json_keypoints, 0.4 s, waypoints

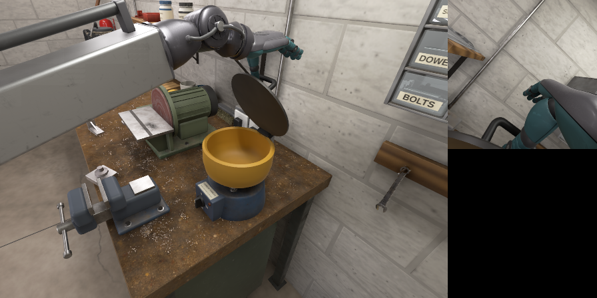R 762 -584 393, 40 -42 -82, 57 -59 58, 93, tips 15 -10 122, 21 104 119, 4 105 123, -13 106 120, -28 102 98. Camera 176 -551 546, 81 12 -57, 17 -99 2
{"arm": {"points": [714.1, -533.1, 491.4, 729.3, -550.4, 360.7, 793.8, -616.6, 425.9], "thumb": [15.0, -10.0, 122.4], "index": [21.4, 103.7, 119.0], "middle": [3.8, 105.0, 122.9], "ring": [-12.7, 105.9, 119.5], "little": [-28.3, 101.6, 98.4]}}

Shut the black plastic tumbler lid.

{"arm": {"points": [658.6, -476.9, 448.3, 679.8, -502.0, 319.7, 739.2, -565.8, 391.7], "thumb": [15.1, -10.1, 122.4], "index": [21.3, 104.0, 119.3], "middle": [3.7, 105.1, 122.9], "ring": [-12.6, 106.2, 119.8], "little": [-28.3, 101.8, 98.4]}}
